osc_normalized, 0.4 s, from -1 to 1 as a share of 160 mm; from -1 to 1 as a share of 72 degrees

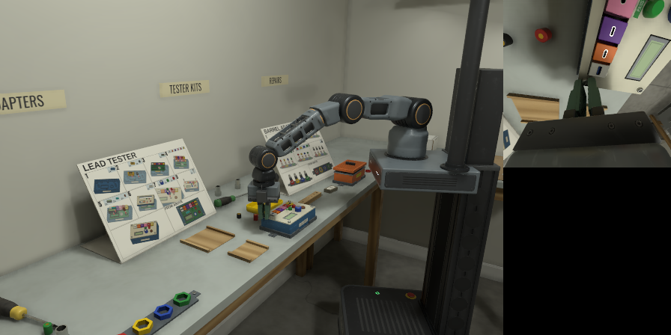R 564 358 60, -3 -1 -100, -100 7 3, 8. Base. Camera 429 1469 540, 15 -95 -28, -99 -16 -1

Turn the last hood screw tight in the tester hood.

[0.061, -0.039, -0.001, -0.018, -0.004, -0.655, 1.00, 0.000, 0.000, 0.000]
